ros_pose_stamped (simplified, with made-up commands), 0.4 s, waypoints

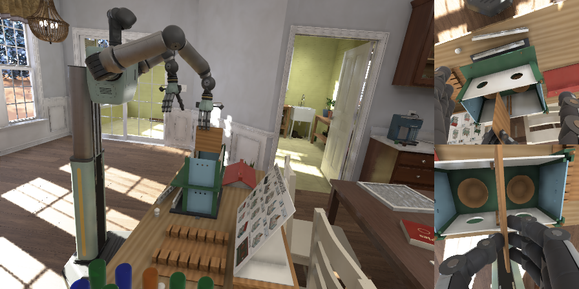R 556 -97 446, -1 -12 -99, -15 -98 12, 0, tips 0 -10 144, 23 8 146, 0 7 146, -23 7 146. L 378 21 516, 13 -9 -99, 53 85 -1, 126, tips 0 76 145, 23 -74 147, 0 -74 147, -23 -74 147. Base. Camera 527 -1390 709, 8 96 -27, 99 -6 9
right_pose: {position: {x: 0.5561, y: -0.0973, z: 0.4463}, orientation: {x: 0.995, y: -0.077, z: -0.002, w: 0.059}}
right_gripper: {position: 0.0000}
right_thumb: {thumb_x: 0.0000, thumb_y: -0.0102, thumb_z: 0.1440}
right_index: {index_x: 0.0230, index_y: 0.0077, index_z: 0.1462}
right_middle: {middle_x: 0.0000, middle_y: 0.0072, middle_z: 0.1463}
right_ring: {ring_x: -0.0230, ring_y: 0.0068, ring_z: 0.1463}
left_pose: {position: {x: 0.3782, y: 0.0207, z: 0.5161}, orientation: {x: 0.273, y: 0.959, z: -0.024, w: 0.073}}
left_gripper: {position: 0.1261}
left_thumb: {thumb_x: 0.0000, thumb_y: 0.0756, thumb_z: 0.1454}
left_index: {index_x: 0.0230, index_y: -0.0742, index_z: 0.1468}
left_middle: {middle_x: 0.0000, middle_y: -0.0736, middle_z: 0.1467}
left_ring: {ring_x: -0.0230, ring_y: -0.0740, ring_z: 0.1467}
base: {forward: 0.0000, left: 0.0000, turn_left: 0.000}

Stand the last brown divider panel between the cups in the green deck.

right_pose: {position: {x: 0.5561, y: -0.0979, z: 0.4364}, orientation: {x: 0.995, y: -0.077, z: -0.001, w: 0.059}}
right_thumb: {thumb_x: 0.0000, thumb_y: 0.0136, thumb_z: 0.1306}
right_index: {index_x: 0.0230, index_y: -0.0062, index_z: 0.1393}
right_middle: {middle_x: 0.0000, middle_y: -0.0066, middle_z: 0.1402}
right_ring: {ring_x: -0.0230, ring_y: -0.0069, ring_z: 0.1395}
left_pose: {position: {x: 0.3778, y: 0.0208, z: 0.5163}, orientation: {x: 0.273, y: 0.959, z: -0.024, w: 0.073}}
left_gripper: {position: 0.1260}
left_thumb: {thumb_x: 0.0000, thumb_y: 0.0755, thumb_z: 0.1454}
left_index: {index_x: 0.0230, index_y: -0.0742, index_z: 0.1469}
left_middle: {middle_x: 0.0000, middle_y: -0.0731, middle_z: 0.1468}
left_ring: {ring_x: -0.0230, ring_y: -0.0733, ring_z: 0.1469}
base: {forward: -0.0001, left: -0.0001, turn_left: 0.000}
